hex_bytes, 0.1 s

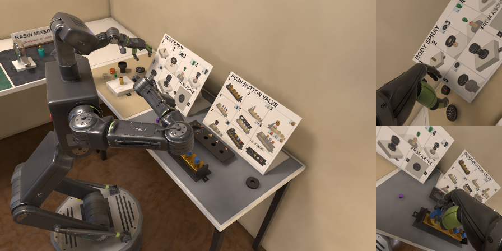R -42 871 1044, 1 100 1, 81 -1 58, 12, tips 14 33 124, 23 60 125, 6 60 125, -10 43 56, -22 42 51. L -190 873 1548, 21 93 31, -90 31 -30, 56, tips 15 -11 124, 24 -82 125, 6 -83 125, -10 -40 66, -22 -39 60. Base. Camera 1037, 5 66 75, 100 -8 0

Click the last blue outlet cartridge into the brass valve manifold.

6A283E83E816802817FFF8008008008008008008008008008008008008008008008008008008008008006A1800800800800800800800800800800800800800800800800800800
